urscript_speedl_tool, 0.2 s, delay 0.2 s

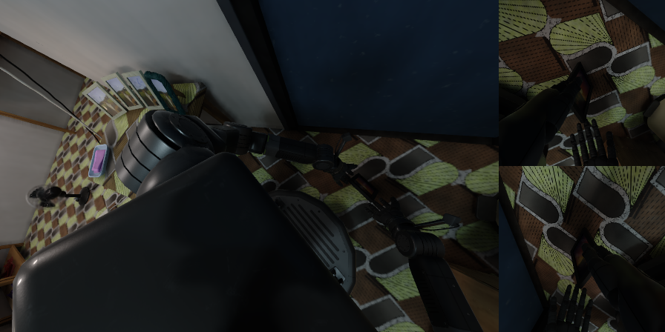R 173 758 44, -41 29 87, 22 95 -21, 30, tips 55 104 74, 27 143 97, 4 154 101, -17 145 98, -40 123 85. L 151 758 74, 76 29 -59, 16 -95 -26, 30, tips 56 -104 74, 26 -144 97, 5 -154 101, -17 -142 102, -40 -123 85. Base. Head 55 60. Camera 1002, -39 90 21, 92 40 0

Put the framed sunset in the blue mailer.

speedl(in_tool([0.098, -0.013, 0.016, 0.00, 0.00, 0.00]), a=5) # right
rq_move(215) # right
set_thumb([0.000, 0.000, 0.000]) # right
set_index([0.000, 0.000, 0.000]) # right
set_middle([0.000, 0.000, 0.000]) # right
set_ring([0.000, 0.000, 0.000]) # right
set_little([0.000, 0.000, 0.000]) # right
speedl(in_tool([0.100, 0.014, 0.017, 0.00, 0.00, 0.00]), a=5) # left
rq_move(216) # left
set_thumb([0.000, 0.000, 0.000]) # left
set_index([0.000, 0.000, 0.000]) # left
set_middle([0.000, 0.000, 0.000]) # left
set_ring([0.000, 0.000, 0.000]) # left
set_little([0.000, 0.000, 0.000]) # left
set_base([0.000, 0.000, 0.00])
set_head([0.00, 0.00])
